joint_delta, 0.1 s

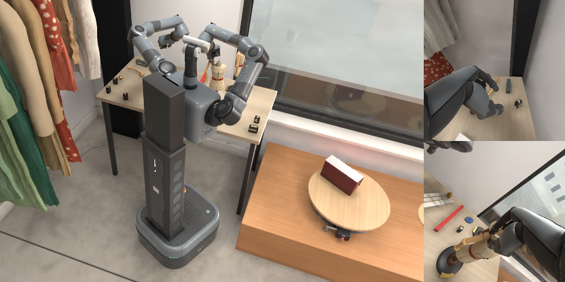R joints 129 24 -84 87 -95 74 -112, 436 208 328, 18 -12 -98, 90 42 12, 1, tips 16 34 123, 25 59 124, 6 45 64, -14 43 57. L joints 94 105 -102 87 -117 94 -31, 459 648 223, 33 38 -87, 76 -65 1, 18, tips 17 -22 124, 26 -70 125, 6 -44 74, -13 -40 66. Torso joints 577. Base. Camera -967 -1007 1428, 57 47 -68, 69 -72 8

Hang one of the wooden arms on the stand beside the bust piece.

R499501500500500499498499t508530487i498472485m500500500r500500500 L500500500500500500500501t500500500i500499500m500500500r500500500 B500500500
